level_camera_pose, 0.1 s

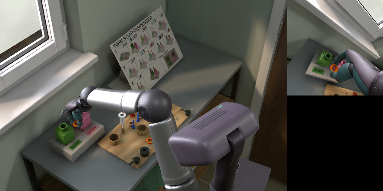R -282 1196 1167, 1 100 0, -68 1 73, 23, tips 15 28 124, 24 64 126, 6 67 125, -10 43 56, -22 41 51. Base. Camera 1354, -1 67 74, 100 1 0
R430799542501600500432501573023t500500500i500500500m500500500r500500500l500500500 B500500500

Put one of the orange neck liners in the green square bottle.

R417797545500600500427500568008t501512497i499495498m500494498
